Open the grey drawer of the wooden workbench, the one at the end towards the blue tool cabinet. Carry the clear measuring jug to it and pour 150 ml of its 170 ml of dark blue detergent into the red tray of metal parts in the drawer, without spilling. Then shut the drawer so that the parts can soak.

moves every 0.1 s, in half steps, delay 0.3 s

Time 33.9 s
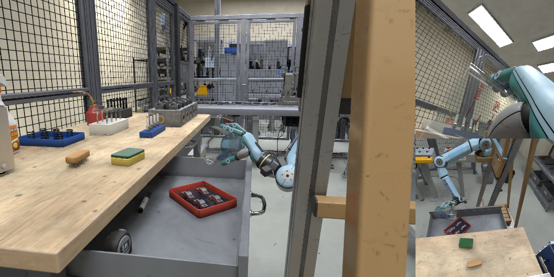C512 R513557493411514543499404529096t516484622i520608623m503605625r487604622l472600604e614502486

hold
R500498497500500500500
Rl499502499
hold
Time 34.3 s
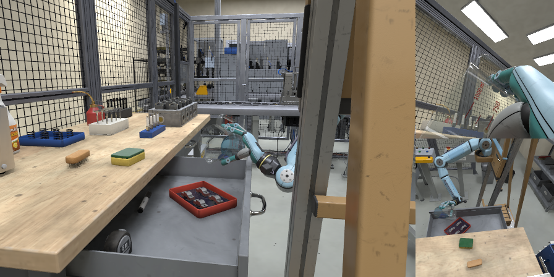C512 R513557493410513543502406533096t516484622i520608623m503605625r487604622l472602603e615503486

hold
hold
hold
hold
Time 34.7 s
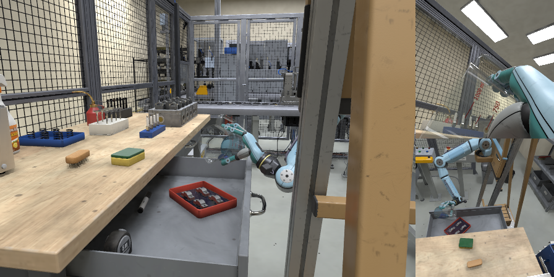C512 R513557493410513543502406534096t516484622i520608623m503605625r487604622l472602603e614503486

R500498497504500498500
R498498496506500495500
R499496494509500494500
R498496493509500494500
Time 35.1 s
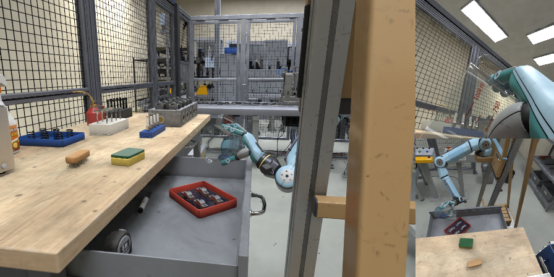C512 R513557493410513543502406534096t516484622i520608623m503605625r487604622l472603603e614503486

R498496493511500496500
R496496495511500496500
R496496495509500494500
R499496494508500496500
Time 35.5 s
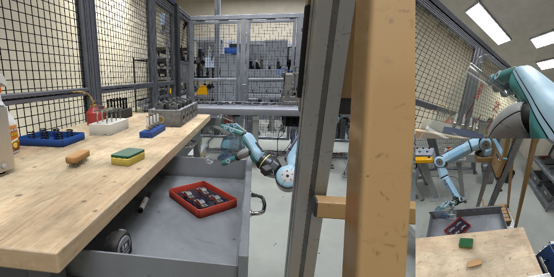C512 R513557493411514543499404530096t516484622i520608623m503605625r487604622l472603603e614502486

R498498493506500495500
R499498494505500496500
R498496496505500496500
hold
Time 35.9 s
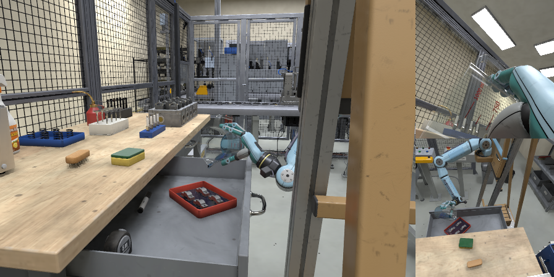C512 R512557492411514544496403524096t516484622i520608623m503605625r487604622l472603603e613501487

hold
hold
hold
hold
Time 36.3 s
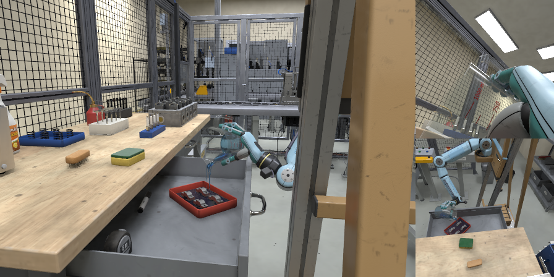C512 R512557492412515545495402521096t516484622i520608623m503605625r487604622l472603603e612501487

hold
hold
hold
hold
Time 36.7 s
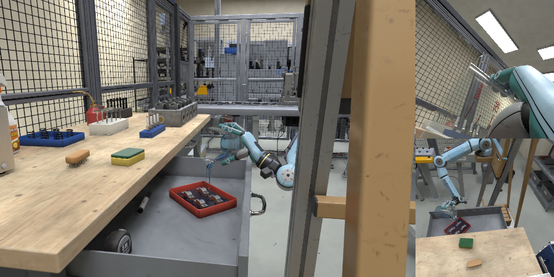C512 R512557492412515545494402521096t516484622i520608623m503605625r487604622l472603603e612501487

hold
hold
R502500501496500502500
R503500502491500506500
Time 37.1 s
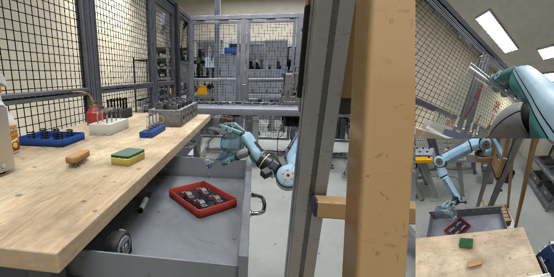C512 R512557492412515545494402521096t516484622i520608623m503605625r487604622l472603603e612501487

R505500506486500509500
R505500506484500511500
R505500506486500509500
R504498505488500506500
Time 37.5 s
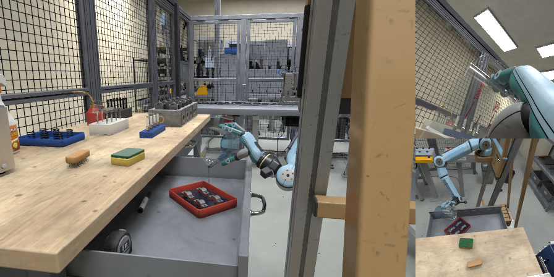C512 R512557492411515544496403524096t516484622i520608623m503605625r487604622l472603603e612501487

hold
hold
R501498498499500502500
hold
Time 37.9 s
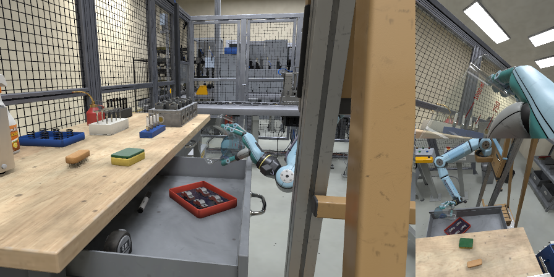C512 R513557493411514543501405533096t516484622i520608623m503605625r487604622l472603603e614503486

hold
hold
hold
hold
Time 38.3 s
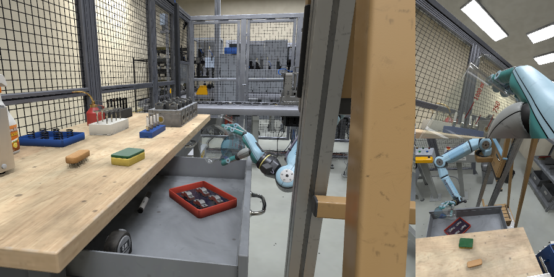C512 R513557493410514542502406534096t516484622i520608623m503605625r487604622l472603603e615503486

R502498501495500504500
R502498504487500508500
R505490506476500515500
R505482506468500519500
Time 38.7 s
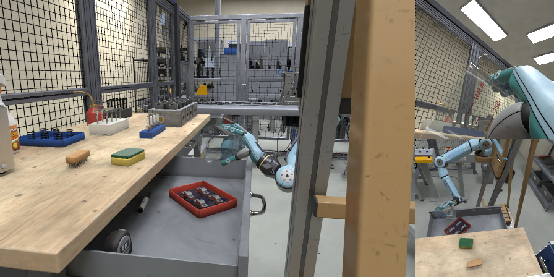C512 R513557493410514542502406534096t516484622i520608623m503605625r487604622l472603603e615503486

R501474506464496521500
R494470501466492519500
R480462490467484518500
R469456482468478516500
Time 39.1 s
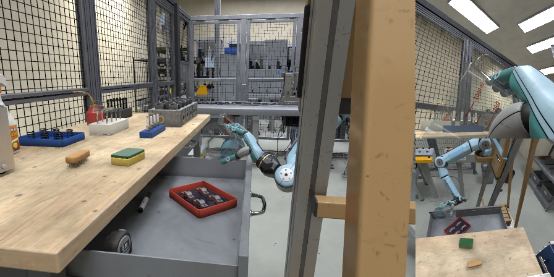C512 R514556494409512541509412546096t516484622i520608623m503605625r487604622l472603603e617505485

R456452475469470514500
R450450470472468511500
R446450465474466511500
R443450459474464511500
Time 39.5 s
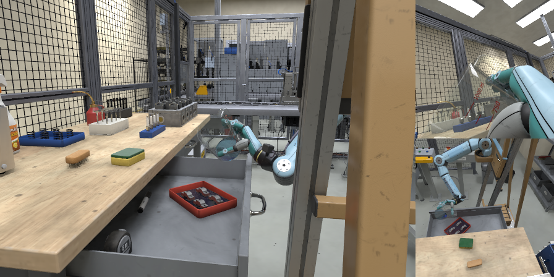C512 R511550493405509531514425565096t516484622i520608623m503606625r487604622l472603603e619502486

R438454456475462506500
R435456451478462503500
R431462443478462499500
R424468435480460497500
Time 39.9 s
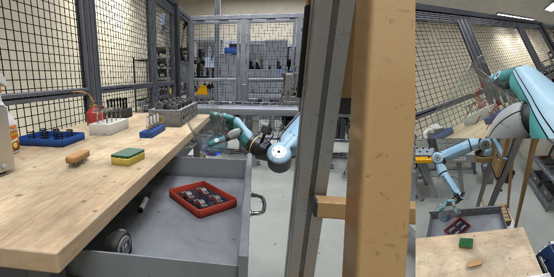C512 R501542487401506509504438579096t515484622i520608623m503606625r487604622l472603603e617496489

R419472429479460494500
R417476425482460491500
R416482419481460488500
R414486415484460488500
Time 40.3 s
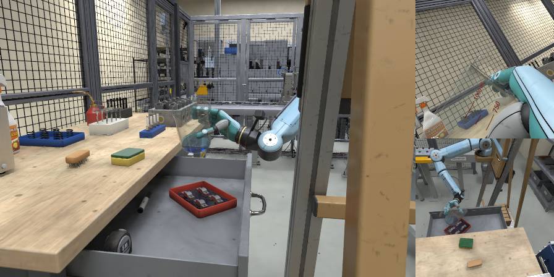C512 R489535476401504484484450585096t515484622i520608623m503606625r487604622l472603603e609488490

R412492411484460488500
R409494409484460488500
R409496409482460487500
R409498409482460487500
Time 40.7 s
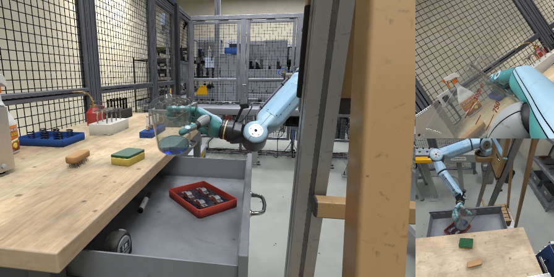C512 R475532464407506463463461584096t515484622i520608623m503606625r487604622l472603603e597481490

R412498411480462487500
R411498413480462487500t502554503
R411498413480462490500
R409498411479462492500
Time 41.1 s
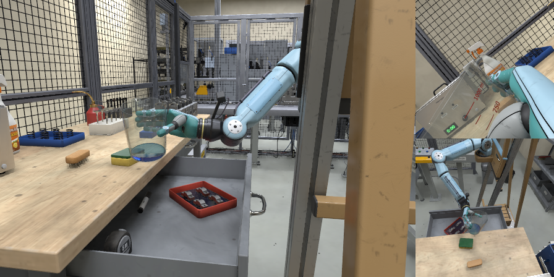C512 R457532444422507437438475574096t515484622i520608623m503606625r487604622l472603603e581478487

R410500410480462493500
R410504410480462493500
R413512417484464495500
R421524428488468496500
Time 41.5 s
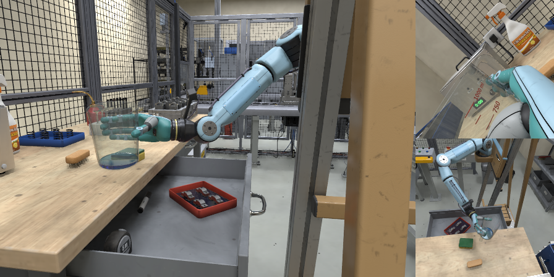C512 R442532428440502420420488559096t515484622i520608623m503606625r487605622l472603603e564479480

R438540453492480497500
R458552476
R478550493
R490538497
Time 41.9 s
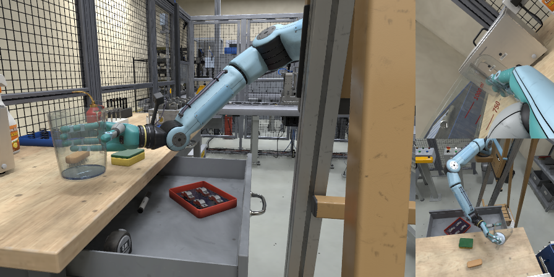C512 R427534413460495409409496540096t515484622i520608623m503606625r487605622l472603603e544481465

R498518499
R501506498
hold
hold
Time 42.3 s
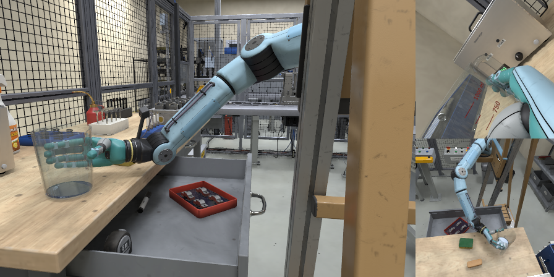C512 R421543410464494407407498536096t515484622i520608623m503606625r487605622l472603603e537488456

hold
hold
hold
hold
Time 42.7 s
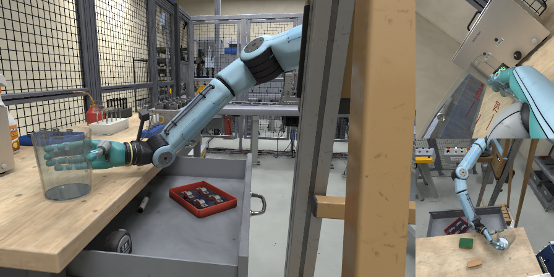C512 R421543410463493407407498537096t516484622i521608623m504606625r487605622l472603603e537489456

hold
hold
hold
R501500498500500500500t501540505i499477505m500489501r500496501
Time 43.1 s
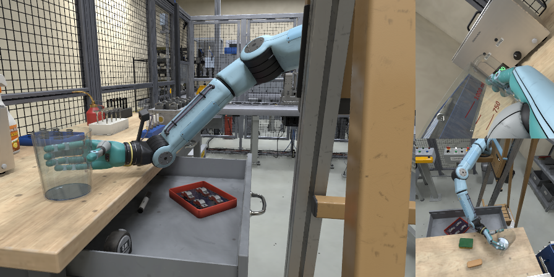C512 R421543410463493407407498537096t516484622i521608623m504606625r487605622l472603603e537489456

Rt500513504i500493503m500496501r500499500
Rt500499500i500501500m500501500r500501500
Rl500501499
Rt500501500m500501500r500501500l500502499
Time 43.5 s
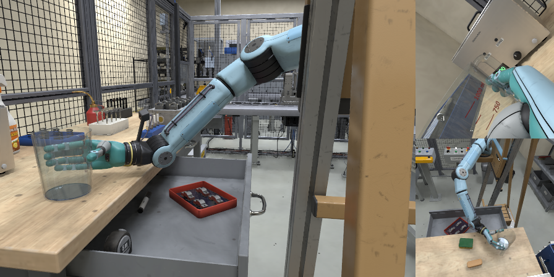C512 R421543410463493407407497537096t517484622i521608623m504606625r487605622l472603603e537489456

Rt499501500i499501499m500501499r500502500
Rt499499499i499505497m500503498r500503499l500503498
Rt499497497i499508494m500508496r500508495l500505496
Rt498493495i500510491m500510494r500511493l500510492
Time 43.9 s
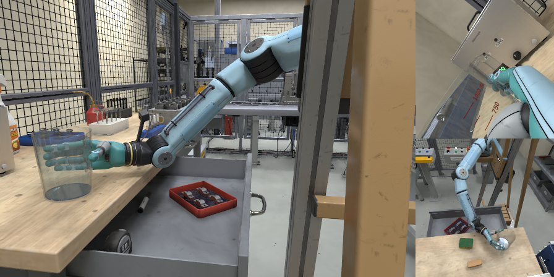C512 R421544410463493407407497537096t517480620i521610622m504607625r487606622l472604603e537489456

Rt499495496i500509493m500508495
Rt499498498i500502498
Rt500501500i500498502l500504497
R503496502l499504497
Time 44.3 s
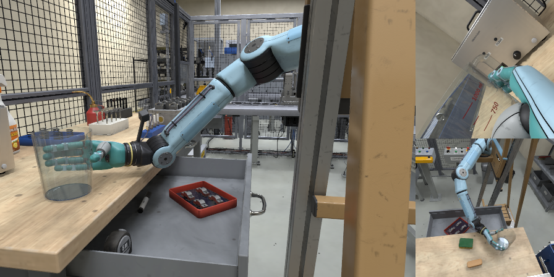C512 R421544410463494407407498537096t516477617i521617618m504614621r487613618l472607600e537489456

R510492513503500500500
R521488528505500496500e517480528
R530480553509500494500e530460543
R536472575513500492500e535442549
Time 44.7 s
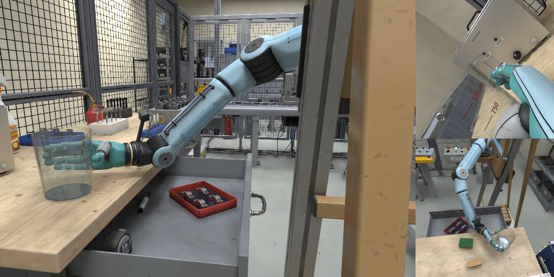C512 R421544410463493407407498537096t515476616i521618616m504618618r487618615l472614595e537489456

R542468594519500492500e539428552
R548466599522500491500e540422550
R571476589526502492500e557422558
R593488573530506493500e575422564
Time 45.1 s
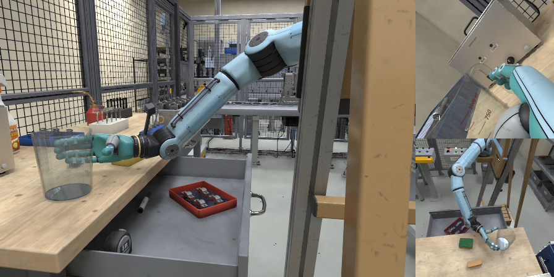C512 R425541418463499407407499537096t515476616i521618617m504618618r487618615l472615594e541483462

R613502555536508492500e594426568
R623510543539508492500
R627514538542508491500
R626516535542508491500
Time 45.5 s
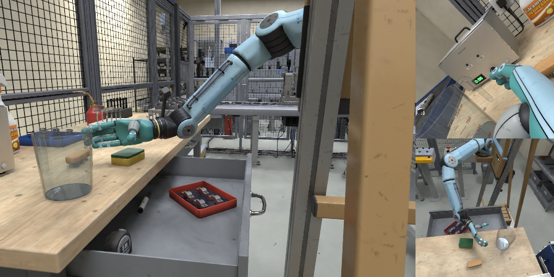C512 R436538435461515409408498539096t515476616i521618617m504618618r487618615l472616594e551469473

R624516535542508491500
R625516534540506493500e602454534
R625514534540506493500e600456527
R625514534541504496500e588450519
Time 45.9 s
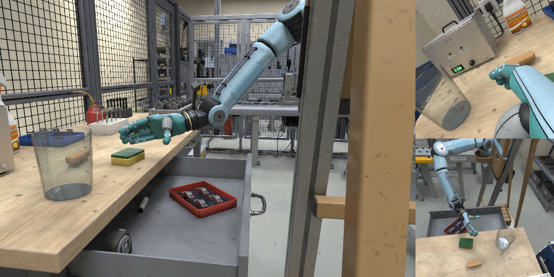C512 R458541443457539418410492543096t515476616i521618617m504618618r487618615l472616594e570458483

R623512533541504498500
R624512531540504500500
R627510531540504503500
R629510532540504507500
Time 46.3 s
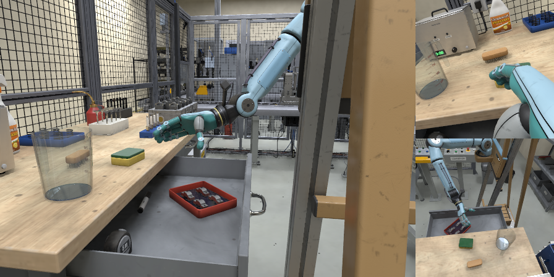C512 R480545450456559433412485545096t515476616i521618617m504618618r487618615l472616594e588449489

R630508530538502509500
R628506529539504512500
R630504527538504513500
R631506526536504515500
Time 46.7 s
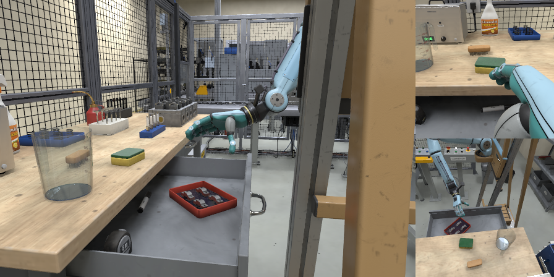C512 R503548457453573451414473542096t515476616i521618617m504618618r487618615l472616594e600440489

R631512526537504518500
R626522525537506518500
R618546523536508515500
R603570520535508514500
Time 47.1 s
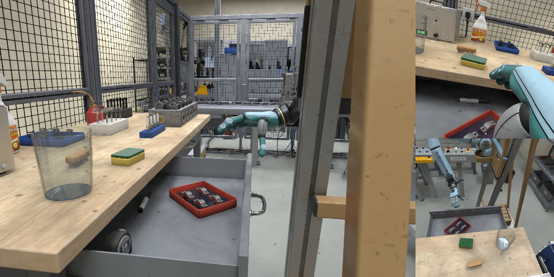C512 R526549463446579470417457536096t515476616i521618617m504618618r487618615l472616594e616438489

R580594513531508508500
R558612509528506506500
R536624502523506502500
R520630500519504502500
